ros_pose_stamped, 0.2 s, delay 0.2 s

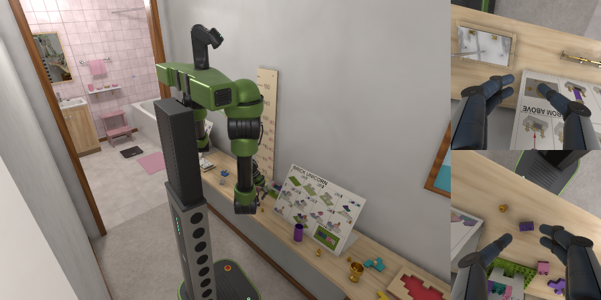R 318 8 928, 0 -1 -100, -61 79 -1, 44, tips 0 -31 145, 12 30 147, -12 30 147. L 262 738 1023, 0 0 -100, -25 97 0, 37, tips 0 28 146, 12 -27 147, -12 -27 146. Base. Camera -403 -953 1893, 42 77 -47, 86 -50 -5
right_pose: {position: {x: 0.3183, y: 0.0080, z: 0.9280}, orientation: {x: 0.325, y: -0.946, z: 0.005, w: 0.001}}
right_gripper: {position: 0.0436}
right_thumb: {thumb_x: 0.0000, thumb_y: -0.0308, thumb_z: 0.1454}
right_index: {index_x: 0.0115, index_y: 0.0298, index_z: 0.1467}
right_middle: {middle_x: -0.0115, middle_y: 0.0300, middle_z: 0.1467}
left_pose: {position: {x: 0.2619, y: 0.7381, z: 1.0229}, orientation: {x: 0.124, y: -0.992, z: 0.000, w: 0.002}}
left_gripper: {position: 0.0374}
left_thumb: {thumb_x: 0.0000, thumb_y: 0.0277, thumb_z: 0.1457}
left_index: {index_x: 0.0115, index_y: -0.0267, index_z: 0.1466}
left_middle: {middle_x: -0.0115, middle_y: -0.0270, middle_z: 0.1464}
base: {forward: 0.0000, left: 0.0000, turn_left: 0.000}

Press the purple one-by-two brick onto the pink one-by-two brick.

right_pose: {position: {x: 0.3186, y: 0.0096, z: 0.9072}, orientation: {x: 0.325, y: -0.946, z: 0.005, w: 0.002}}
right_gripper: {position: 0.0437}
right_thumb: {thumb_x: 0.0000, thumb_y: -0.0306, thumb_z: 0.1452}
right_index: {index_x: 0.0115, index_y: 0.0299, index_z: 0.1467}
right_middle: {middle_x: -0.0115, middle_y: 0.0304, middle_z: 0.1467}
left_pose: {position: {x: 0.2622, y: 0.7383, z: 1.0226}, orientation: {x: 0.124, y: -0.992, z: 0.000, w: 0.003}}
left_gripper: {position: 0.0375}
left_thumb: {thumb_x: 0.0000, thumb_y: 0.0275, thumb_z: 0.1456}
left_index: {index_x: 0.0115, index_y: -0.0268, index_z: 0.1466}
left_middle: {middle_x: -0.0115, middle_y: -0.0269, middle_z: 0.1464}
base: {forward: 0.0000, left: -0.0001, turn_left: 0.000}
